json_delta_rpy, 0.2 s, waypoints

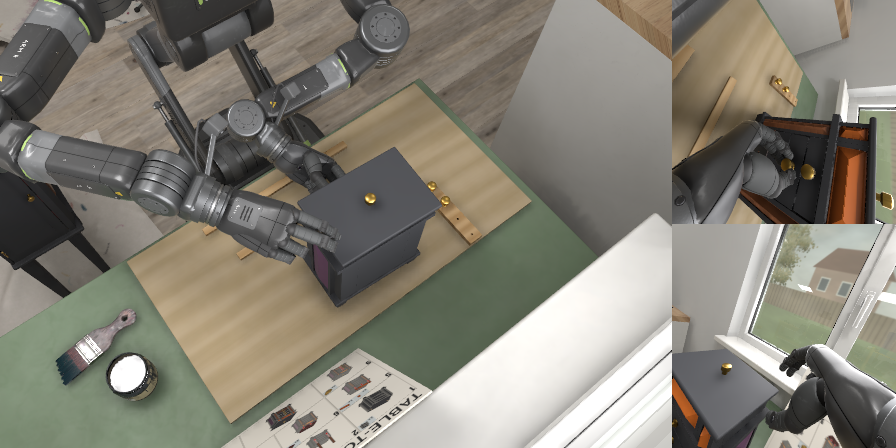R 619 -190 1088, 35 50 -79, 79 29 53, 60, tips 15 9 125, 24 84 125, 7 84 126, -10 40 66, -22 39 59. L 533 -71 936, 99 -11 5, -11 -70 70, 11, tips 16 -34 124, 24 -60 124, 6 -59 124, -10 -42 56, -22 -42 51. Base. Camera 926 -383 1887, -34 26 -90, 59 80 1

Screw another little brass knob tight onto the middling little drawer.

{"right": {"position": {"x": 0.1, "y": 0.8, "z": 0.1}, "rotation": {"roll": -0.1, "pitch": 0.0, "yaw": 0.0}, "thumb": {"thumb_x": 0.0, "thumb_y": 0.1, "thumb_z": 0.0}, "index": {"index_x": 0.0, "index_y": 0.1, "index_z": 0.0}, "middle": {"middle_x": 0.0, "middle_y": 0.1, "middle_z": 0.0}, "ring": {"ring_x": 0.0, "ring_y": 0.0, "ring_z": 0.1}, "little": {"little_x": 0.2, "little_y": -0.1, "little_z": -0.5}}, "left": {"position": {"x": 0.2, "y": 0.7, "z": -0.2}, "rotation": {"roll": 0.6, "pitch": 0.2, "yaw": 0.3}, "grip": 0.00, "thumb": {"thumb_x": 0.1, "thumb_y": -15.7, "thumb_z": -5.5}, "index": {"index_x": -1.1, "index_y": 5.9, "index_z": -1.8}, "middle": {"middle_x": -0.2, "middle_y": 6.3, "middle_z": -2.7}, "ring": {"ring_x": -0.2, "ring_y": -0.2, "ring_z": -0.2}, "little": {"little_x": 0.4, "little_y": 0.0, "little_z": -0.1}}, "base": {"forward": 0.1, "left": 0.0, "turn_left": 0.0}}
